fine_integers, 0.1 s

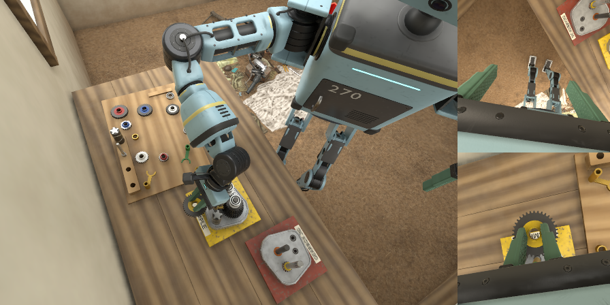R 537 -358 906, 37 -33 -87, -67 -74 0, 23. L 395 177 1180, 0 0 -100, 0 -100 0, 110. Base. Camera 724 -252 1624, -47 -9 -88, -34 93 9
53742,-35795,90593,26838,-10275,7118,2290,39469,17712,118029,-31404,-40,43,11000,0,0,0

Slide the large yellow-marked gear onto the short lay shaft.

51958,-31328,92993,26832,-10270,7115,67,39449,17735,118109,-31409,-39,17,11000,-10,11,-2
